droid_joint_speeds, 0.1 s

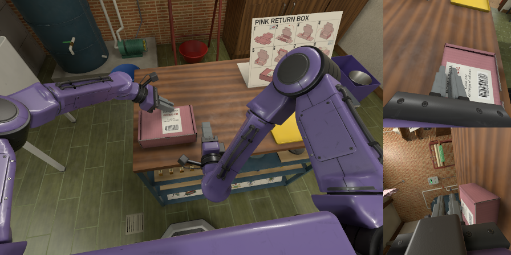R joints 103 7 32 129 -47 143 3, 453 -111 953, 99 -7 -12, -12 -2 -99, 12. L joints 96 18 49 65 7 -49 100, 601 7 906, 1 -73 -68, -100 -1 0, 12. Torso joints 788. Base. Head -9 57. Camera 118 -10 1490, 54 -8 -84, -15 -99 0

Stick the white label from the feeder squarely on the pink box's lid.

[0.00, 0.00, 0.00, 0.00, 0.00, 0.00, 0.00, 0.87, 0.04, 0.02, -0.01, 0.03, -0.01, 0.00, 0.01, 0.88, 0.000, 0.000, 0.000, 0.00, 0.00, 0.00]
